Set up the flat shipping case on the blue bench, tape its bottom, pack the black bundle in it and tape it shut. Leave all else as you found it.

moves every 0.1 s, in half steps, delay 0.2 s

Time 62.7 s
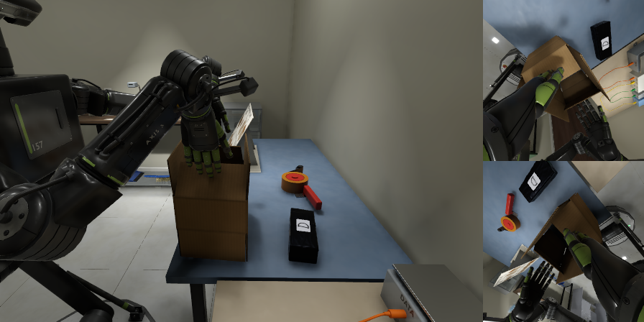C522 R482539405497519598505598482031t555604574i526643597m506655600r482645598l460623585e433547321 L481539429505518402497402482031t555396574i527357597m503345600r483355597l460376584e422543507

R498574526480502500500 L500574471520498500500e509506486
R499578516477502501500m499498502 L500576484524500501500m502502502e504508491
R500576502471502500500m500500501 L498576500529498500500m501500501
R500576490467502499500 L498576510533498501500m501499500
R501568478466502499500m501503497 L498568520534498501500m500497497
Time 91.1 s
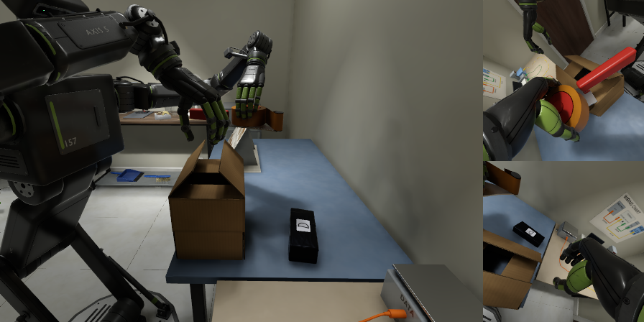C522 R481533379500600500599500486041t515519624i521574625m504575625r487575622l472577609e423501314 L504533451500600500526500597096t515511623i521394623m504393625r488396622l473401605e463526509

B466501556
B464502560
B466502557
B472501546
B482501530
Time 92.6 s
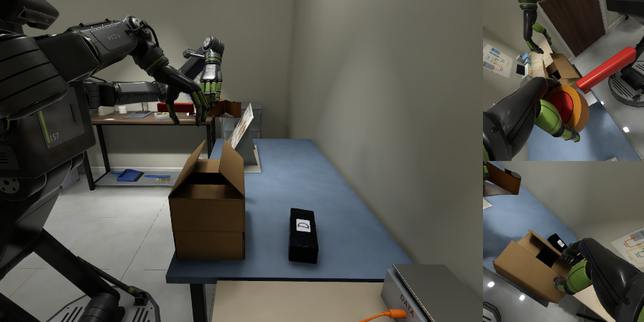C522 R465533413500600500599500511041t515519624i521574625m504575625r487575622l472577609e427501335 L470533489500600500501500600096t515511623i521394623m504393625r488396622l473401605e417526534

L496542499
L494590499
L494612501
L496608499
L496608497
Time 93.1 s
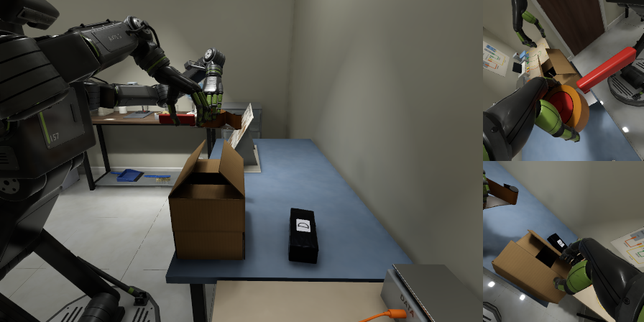C522 R465533413500600500599500511041t515519624i521574625m504575625r487575622l472577609e427501335 L470550489500600500501500600096t515511623i521394623m504393625r488396622l473401605e413534537

L496606497498500500500t495469502i497522504m502522501r503511502e473540511
L494608499e476536508
L494608499e479538502
L496608499e484540497
L496602499e489538494
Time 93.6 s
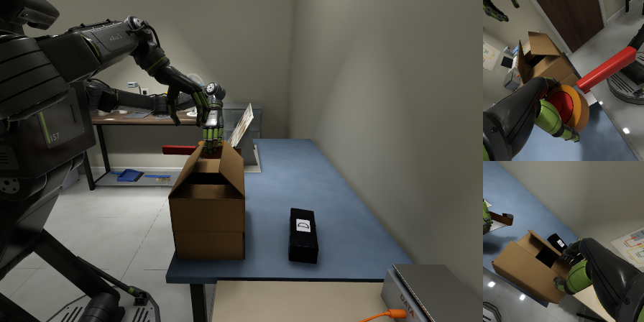C522 R465533413500600500599500511041t515519624i521574625m504575625r487575622l472577609e427501335 L469581489500600500501500600096t515511623i521394623m504393625r488396622l473401605e405546540

L496584497e494532491
L498564498e498524489
L498552498498500500500e500520490
L498544498
L498536498
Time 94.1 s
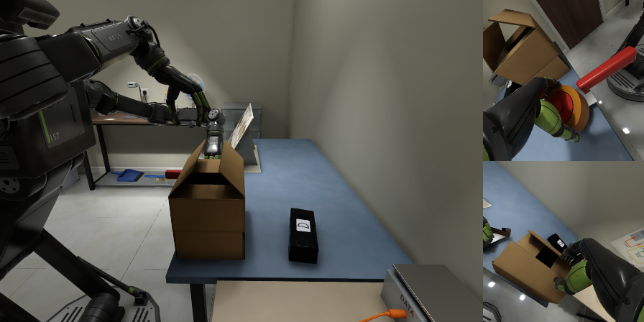C522 R466533413500600500599500511041t515519624i521574625m504575625r487575622l472577609e427501335 L469604489500600500501500600096t515511623i521394623m504393625r488396622l473401605e403554538

L498526498
L496512497
Lt497469502r503510502
hold
hold
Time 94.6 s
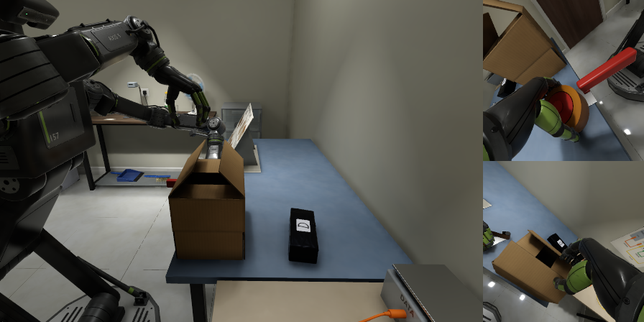C522 R465533413500600500599500511041t515519624i521574625m504575625r487575622l472577609e427501335 L469611489500600500501500600096t515511623i521394623m504393625r488396622l473401605e402557537

L498502498t498484503i498511503m501511502r501505501l500499500
Lt499500500i500500501m500500501r499500500
Lt500502500i500498499m500498499r500498499l500498499
Lt500502499i500497497m500496497r500496498l500497498
Lt500506497i499491493m500490493r501491496l500489492
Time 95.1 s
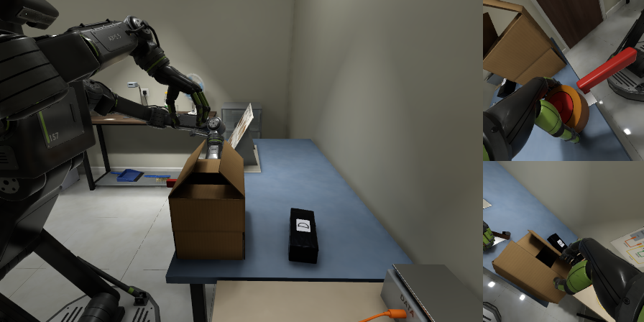C522 R465533413500600500599500511041t515519624i521574625m504575625r487575622l472577609e427501335 L469611489500600500501500600096t515515622i522390622m504392625r487395622l473399604e403557537

Lt501513493i499485490m500489493r500490495
Lt499510494i500490494m500495496r500492495
Lt500503497i500499500m500499499
Lt500498500i500506505m500501501
Li500505504
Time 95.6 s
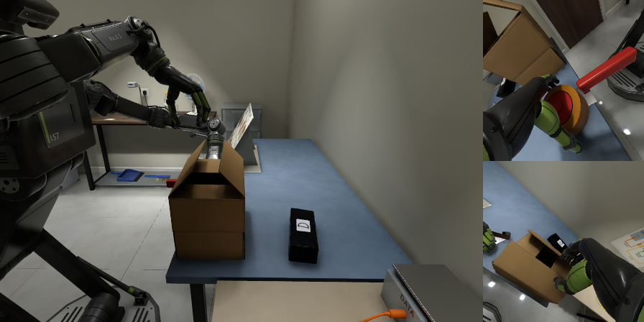C522 R465533413500600500599500511041t515519624i521574625m504575625r487575622l472577609e427501335 L469611489500600500501500600096t515525616i521378613m504382618r488383615l473391599e403557537

hold
hold
Ll499496497
hold
L498496500
Ll499496497
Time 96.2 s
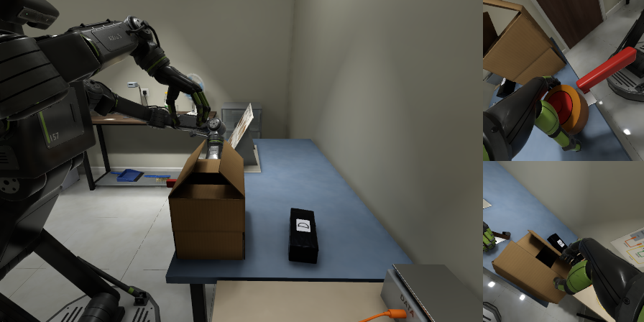C522 R465533413500600500599500511041t515519624i521574625m504575625r487575622l472577609e427501335 L469611489500600500501500600096t515523617i521383617m504383619r488383615l473389598e403557537

hold
hold
L498458500
L496418499
L492404498
L480420500496502501500
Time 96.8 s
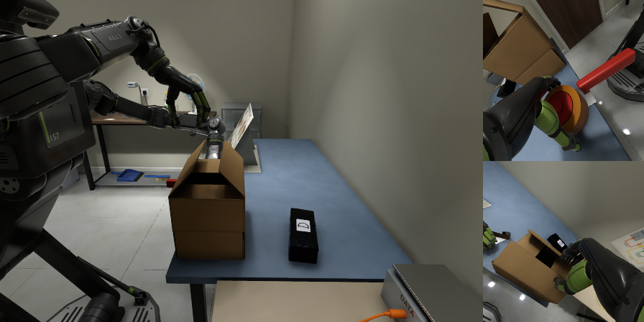C522 R466533413500600500599500511041t515519624i521574625m504575625r487575622l472577609e427501335 L469605490500600500501500600096t515523617i521383617m504383619r488383615l472386595e403554538

L443462501479506502500
L404504504463510503500e415498549
L383526506455510503500
L381528505452510505500
L383528504454510505500
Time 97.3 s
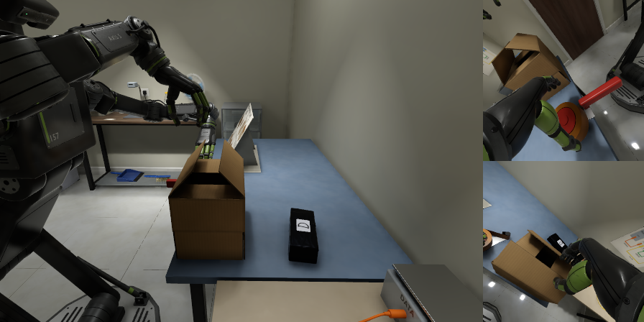C522 R466533413500600500599500511041t515519624i521574625m504575625r487575622l472577609e427501335 L455594490499598481506519598096t515523617i521383617m504383619r488382615l472386595e387550548

L394524502458510506500
L435514500473506505500
L476504497
hold
L498500498
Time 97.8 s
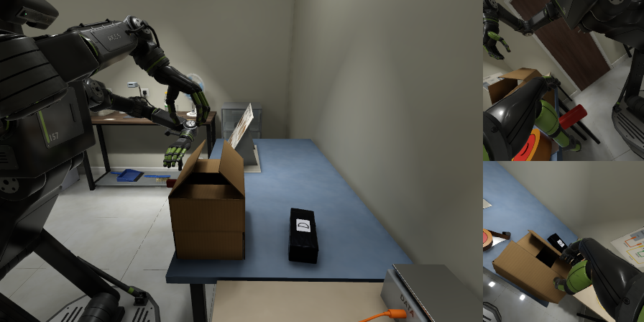C522 R465533413500600500599500511041t515519624i521574625m504575625r487575622l472577609e427501335 L430600490494587450511550586096t515523617i521383617m504383619r488382615l472386595e372548553

L498500500500500500500
L498498500
Lt500500501
Lt500498502i500503503m500502501r500500501
Lt501494504i500507505m500505503r500503503l500501501
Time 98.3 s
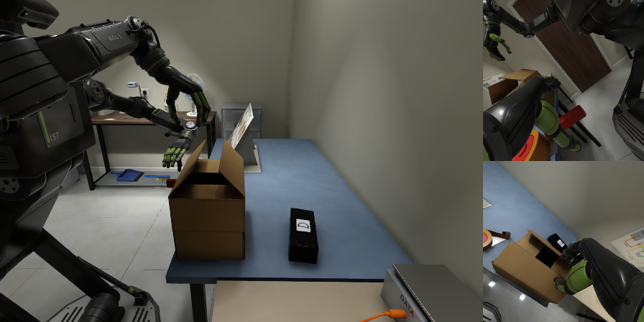C522 R465533413500600500599500511041t515519624i521574625m504575625r487575622l472577609e427501335 L430600490493587450511550586096t515523617i521383617m504383619r488382615l472386595e372548553

Lt501490505i500510506m500508505r500507505l500505504
Lt500491504i500508504m500509505r500509505l500507506
Li500505502r500508504l500507505
Ll500505504
hold
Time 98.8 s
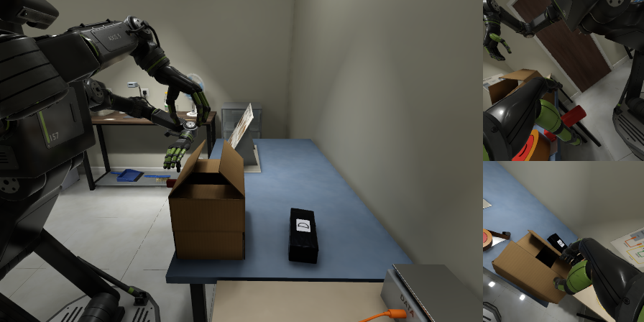C522 R465533413500600500599500511041t515519624i521574625m504575625r487575622l472577609e427501335 L430600490493587450511550586096t515514622i521393624m504392624r488390620l472392600e372548553

hold
hold
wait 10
L496528487
L494556476
L495566473e511538484
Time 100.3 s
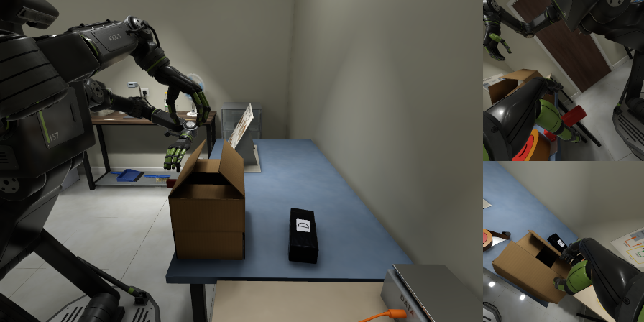C522 R465533413500600500599500511041t515519624i521574625m504575625r487575622l472577609e427501335 L430603489493587450511550586096t515512623i521394624m504394625r488393622l472396602e373549553

L497560473
L497552473
L495544473
L495542473
L495540475
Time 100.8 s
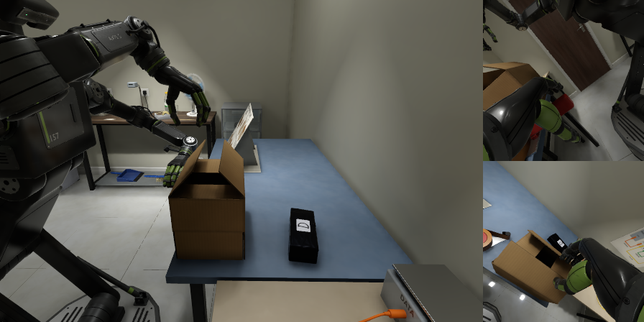C522 R466533413500600500599500511041t515519624i521574625m504575625r487575622l472577609e427501335 L429619482493587450511550586096t515512623i521394624m504394625r488393622l472396602e375560548

L497524485
hold
hold
hold
hold
Lt509495502i500496499m500498500
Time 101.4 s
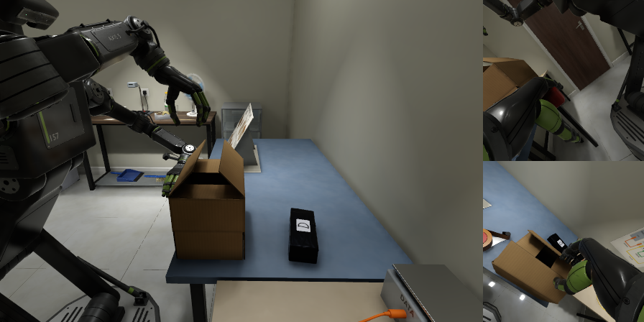C522 R465533413500600500599500511041t515519624i521574625m504575625r487575622l472577609e427501335 L429625479493587451512550586096t515512623i521394624m504394625r488393622l472396602e376564546

Lt538471501i502487494m500491498r499495498l500499500
Lt557441486i504474484m500477495r498486495l497495497
Lt546418466i505468476m500466487r496471484l493489492
L498498498t506415453i504477481m500469483r496472482l490483484
Lt481441465i502488489m500479484l492488488
Lt483473482i501495494m500489490r499492493l495493492
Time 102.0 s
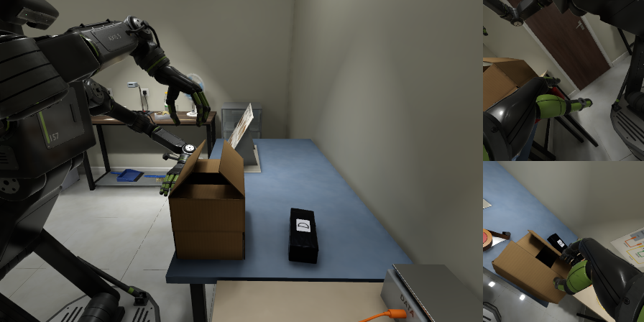C522 R465533413500600500599500511041t515519624i521574625m504575625r487575622l472577609e427501335 L429625479493587451511550586061t579441601i525366607m504363616r485370611l467387596e376564546

Lt493494496i500509506m500498498l498498498
Lt499505505i497554519m500529518r500514511l499501501
Lt496517516i495590494m501586515r503566519l504533518
Lt485527522i495580457m501605472r507599486l513573506
Lt477526518i495539446m501571443r507580444l516577470
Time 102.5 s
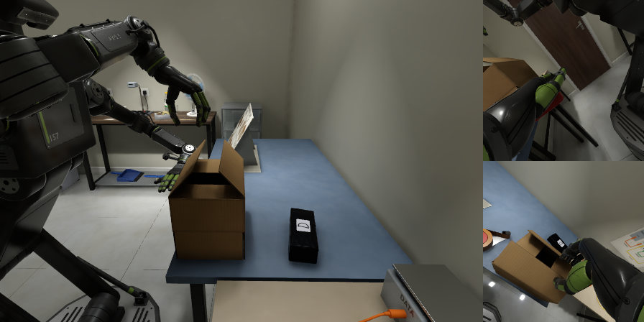C522 R465533413500600500599500511041t515519624i521574625m504575625r487575622l472577609e427501335 L429625479493587451511550586004t560403580i525398620m504368618r483369610l461381590e376564546

Lt480518510m500525453r504534442l509547452
Lt487509505i501499484l505510463
Lt491505500i501498485m500500490r500498483l503499480
Lt493502498i501497485m500499489r500496483l502497479
Lt498501498i501496484m501499487r499495482l502496478
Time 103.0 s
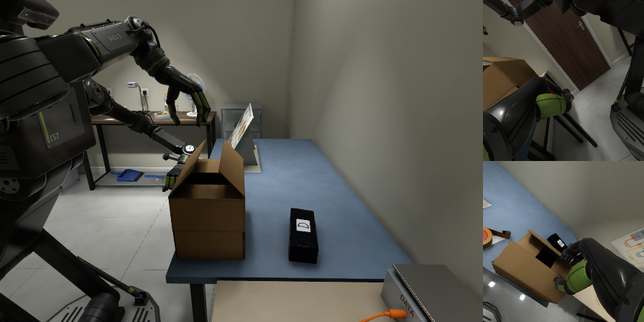C522 R466533413500600500599500511041t515519624i521574625m504575625r487575622l472577609e427501335 L429625479492586450511550586000t537436603i520461576m505461576r490465574l476465573e376564545

Lt500500498i501495483m501498486r499494481l502495477
Rt500492500i500508500m500508500r500508500l500508500 L498492500t500500499i501493484m500497485r499493480l502494476
Rt500487500i500513500m500513500r500513500l501511500 L496470499t500498498i501493482m500497485r499494481l502494476
R496498499 L498444502500498502500t500497498i501492483m500496484r499491479l502493475
R497500507500498500500 L499422506498496508500t500496498i501493482m500495483l502492475
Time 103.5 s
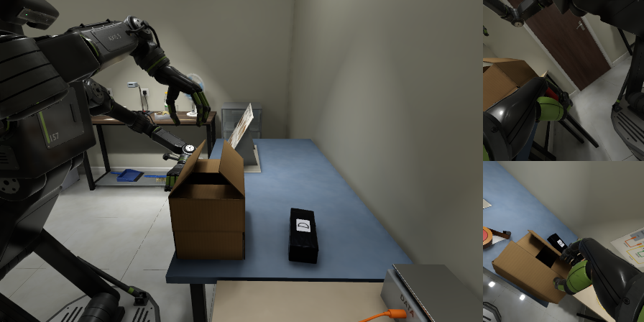C522 R466533413500600500599500511049t515515624i521579625m504579625r487580622l472582610e427501335 L429624479493586450511550586000t534438601i520462574m506463575r491466572l477467572e375563546

R497502518500496500500l500502500 L499408514497494518500t500496498i500492482m500494482
R496506530500492500500 L500398522494492529500t500496498r498491478l501490474e500450522
R495510538500490498500 L499392528491490537500t500495498r498491479l500490475e500446522
R494510542500490498500 L500386531490488541500t500497500i501492481m499494481r498491477l500490474
R494510542500492500500 L499388528490486541500r498490478
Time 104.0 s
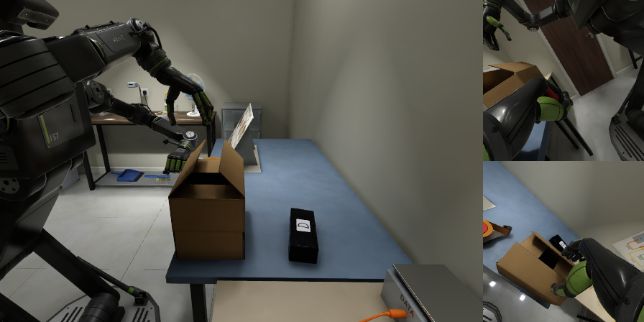C522 R465534419500600500599500516066t515506624i521587625m504587625r487588622l473590609e429502340 L428601482478581445495555583000t535437601i520462574m506464574r491467572l479469571e375551552

R494510540500490500500 L499388528490486541500t500497500r498491476l500489474
R495510538502490500500 L497392528490488541500t500496499i500492481m499494481r498490477
R496506532502492500500 L497410524492490533500
R497504526500494500500 L499424518495492526500t499494498i500492480m499494480r498490476e484476507
R495506524500494498500 L497432516495492524500t499494497e483498503
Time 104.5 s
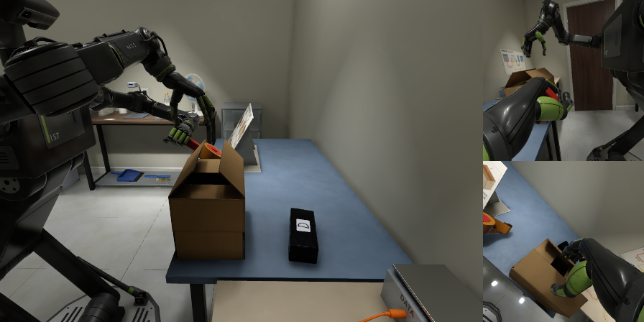C522 R464537430500600500597500524066t515506624i521587625m504587625r487588622l473590609e432503348 L428571490456559433461555574000t536439604i520463573m505464574r491468571l479470570e371539556

R495506526500494498500 L497430518495492526500t499493496i500492480e478516500
R495506527500494500500 L496426520495492527500t499492495i500492479m500494479r498490476e476524497
R497504528500494500500 L496424520495492527500l500489474e478528496
R496506532502492500500 L495410524494490531500t499491495e479532494
R495508538502490500500 L495396526493488537500m499494479e479534492
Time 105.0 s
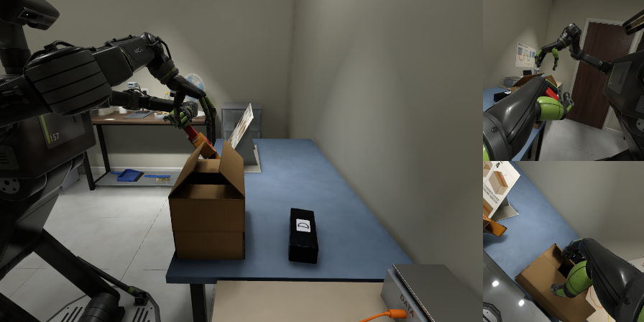C522 R464540438500600500595500530066t515506624i521587625m504587625r487588622l473590609e434504354 L427551495448540425440546566000t536439604i520463573m506465573r491469571l479470570e365542556

R494508542500490498500 L493390527492488541500t499490494m499494478e485532491
R496510542500490498500 L491390527492488543500e494532491
R496510542500490500500 L493388527492486543500t499489493i500492479e502534488
R495510538500492500500 L493392525492486541500e510526490
R496506522 L493430513497492526500t499488492r498490476e511512494
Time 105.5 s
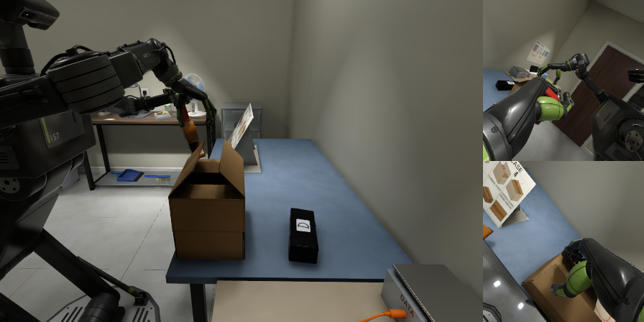C522 R463542449500600500592500538066t515506624i521587625m504587625r487588622l473590609e436505363 L426523503447509416419524554000t536439604i520464573m505465573r491469571l479471570e362551553

R497500506502498498500 L496472501m499494478l499489474
R498496498 L499494496500500500500t499487492
Lt499487491
R496498497500500500500 L496496497
Lt499486490l499489475 B502500493
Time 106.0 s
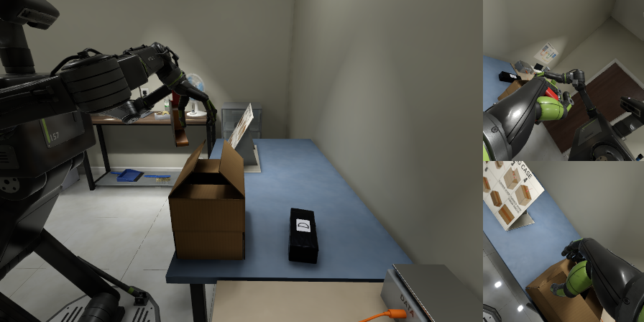C522 R463544454500600500591499541066t515506624i521587625m504587625r487588622l473590609e436506365 L426511506451497413413512548000t536438603i520464573m505465573r491469571l479471569e363553552

L496496499504500499500 B505501478
R501498496 B509502462
Lt498487491 B512502449
B515502439
Lt498487492i501492479l499489475 B517503433
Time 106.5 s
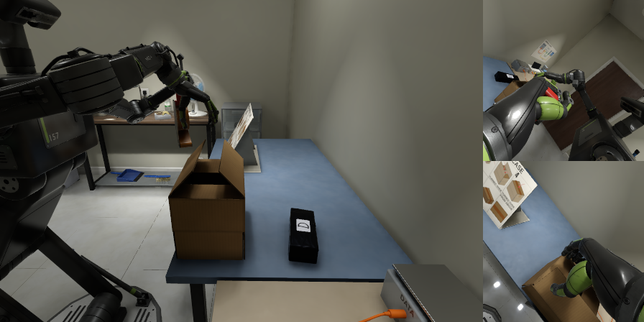C522 R467544445501600500594499534066t515506624i521587625m504587625r487588622l473590609e433506357 L434510501444498417417512555000t536437602i520464573m505465573r491469571l479471569e380553551

B517503432
B516502435
L492496499 B514502441
B511502453
Lr499490476 B508501467
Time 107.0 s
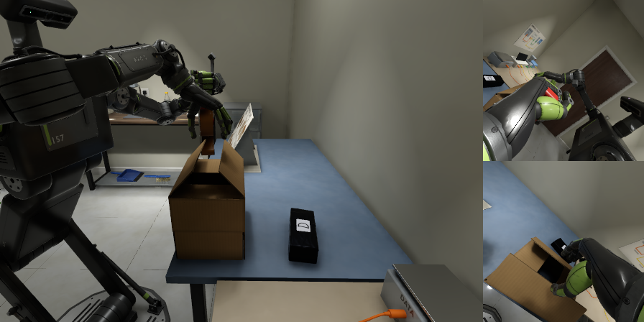C522 R478544416500600500600500510066t515506624i521587625m504587625r487588622l473590609e423506339 L460511477425498434434512574000t536437603i520464573m505465573r491469571l478471569e419553540

Lt498487491 B504500483
hold
hold
hold
Lt497488492
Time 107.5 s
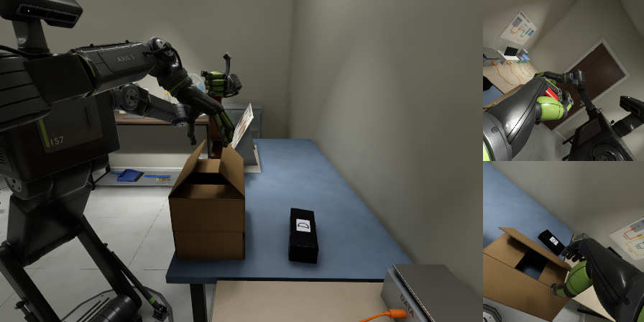C522 R479544406500600500600500501066t515506624i521587625m504587625r487588622l473590609e419505335 L467511468420498440440512579000t536437603i520464573m505465573r491469571l479471569e428553536

hold
hold
hold
hold
R498518498 L496522480e503530485
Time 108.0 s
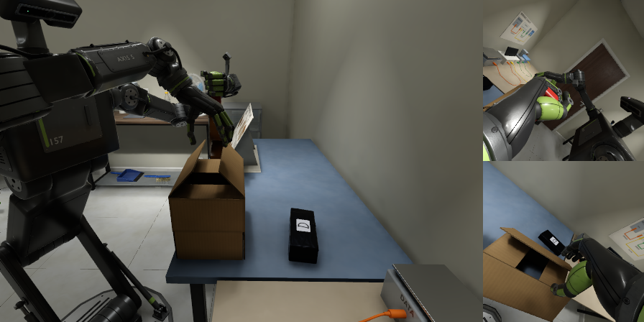C522 R480544406500600500600500501066t515506624i521587625m504587625r487588622l473590609e419506335 L467511468420498440440512579000t535437603i520464573m505465573r491469571l479471569e428553536

R500538498 L498546464t498488493i500492479r498490476e509558465
R501550496 L498542466502500498500e506556464
R501552496 L499526476l498489475e504542470
R498550498 L497512486t498488492m500494478e505526478
R496544499 L496500493e505516487
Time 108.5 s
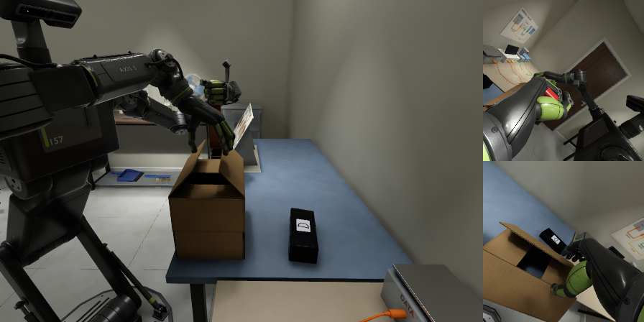C522 R480553405500600500600500502066t515506624i521587625m504587625r487588622l473590609e420511334 L467519462420498440440512579000t535437604i520464573m505465573r491469571l478471569e429565529

R496540499 L496496493e508510488
R496540499t500500501 L497496488l500488475e508510488
R498536498 L497496484l499488475e508510488
R496538499t500500501i500500501m500499501 L497496484t499489493e507512486
R495540497 L497496486e506508490
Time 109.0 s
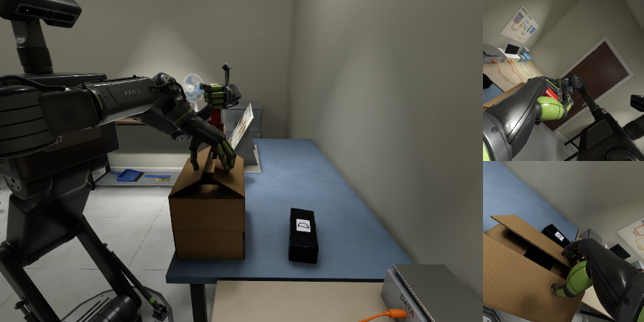C522 R480563406501600500600499502067t515506624i521587625m504588625r487588622l473590609e421517334 L467520460420498440440512579000t535437603i520464573m506465573r491469571l478471569e431569524

R495540497 L497496488502498498500e503502497
R495532497i500501500m500501501 L498496492m499494478e502498502
Rt500503500i500498500m500501501 Le500496502
Rt500508500i500496500m500499500
hold
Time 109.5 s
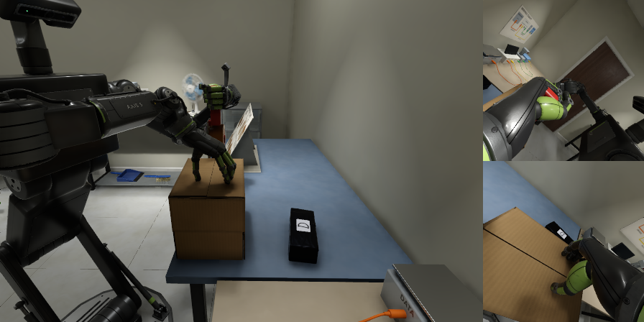C522 R480569406501600500600499502063t515508625i521587626m504585625r487588622l473590609e421519334 L467520457420498439440512579000t536437603i520464573m505465573r491469571l478471569e432570523

Rt500506500m500501500
Rt500504500i500497500
Rt500502500i500499500 L498496490i501492479
R495514497t500501500 L497496478
Rt500500499m500501501 L497496470
L499496467t498489494
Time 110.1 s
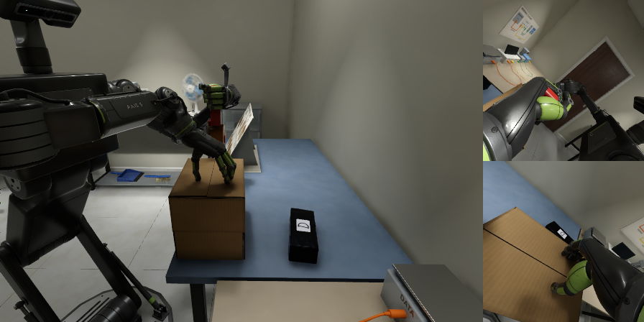C522 R480569406501600501600499502063t515508625i521587626m504585625r487588622l473590609e421519334 L467520455421498439440512579000t536437603i520464573m505465573r491469571l478471569e432570522

R495512497m500502501 L498496466
L496498466
R495510497t500500501 L496496474l499488475
L497496484r498489475
Lt498488492
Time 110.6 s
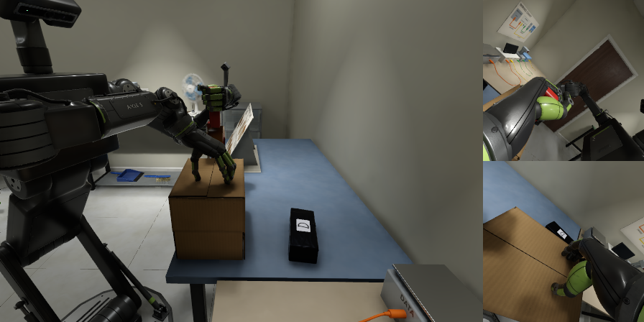C522 R480569406501600500600499502063t515508624i521587626m504585625r487588622l473590609e421520334 L467520447421500439440510579000t536438604i520464573m505465573r491470570l479472569e435569521

Rm500502500
hold
L496494493
Rt500499500 L497494486
L496488480494502499500
L497474476498502498500
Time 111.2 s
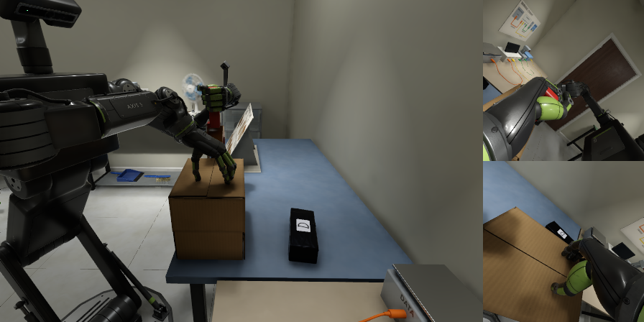C522 R480569405501600500600499502064t514508625i521587626m504586625r487588622l473590609e421519334 L467520446421500439439509579000t536437604i520464573m505465573r491470570l479472569e436568521

L496462474500502498500
L496458474500502498500
L496462472500500498500
L497464470502500498500
L496466466504502499500
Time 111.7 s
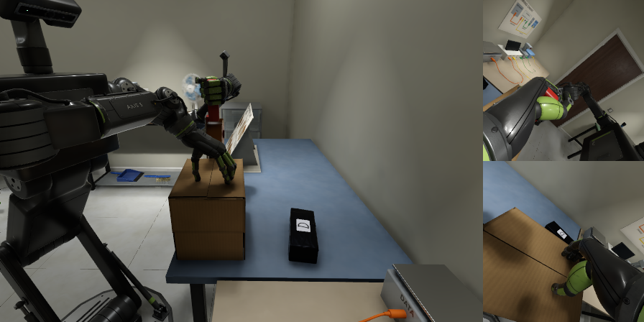C522 R481569405501600500600499502064t514507624i521587626m504586625r487588622l473590609e421519334 L467513440421505439439503579000t536437604i520464573m505465573r491470570l479472569e442561521

L498466464506502499500
L498472464505500497500
L498480466503500497500
L498486466504500499500m500494478
L498490464504500499500
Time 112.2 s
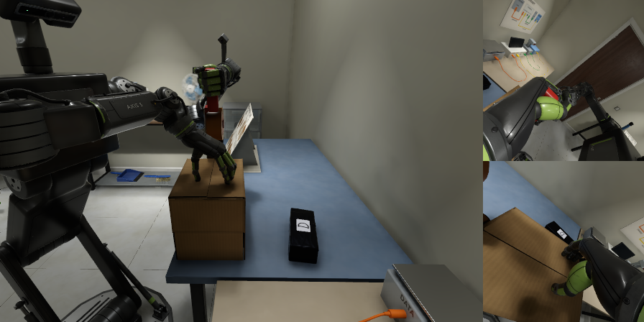C522 R480569405501600500600499502064t514507624i521587626m504586625r487588622l473590609e421519334 L467507432421512441440493579000t536437604i520464573m505465573r491470570l479472569e451552519

L498496464506500499500
L498498464506502499500
L498500462506502499500l499488475
L500502461506500499500
L499504459504500499500t498489493m499494478r499488476
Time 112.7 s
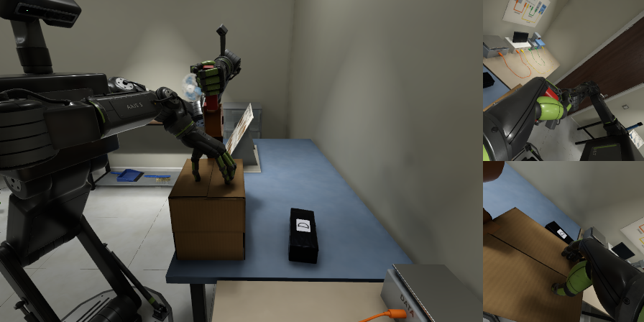C522 R480569405501600500600499502064t514507624i521587626m504586625r487588622l473590609e421519334 L467507423420519443440484578000t536437604i520464573m506465573r491470570l479472569e457547514

L498504453502500500500
L497504449502500498500
L499504449500502498500
L499504449498502500500
L499508449496502501500
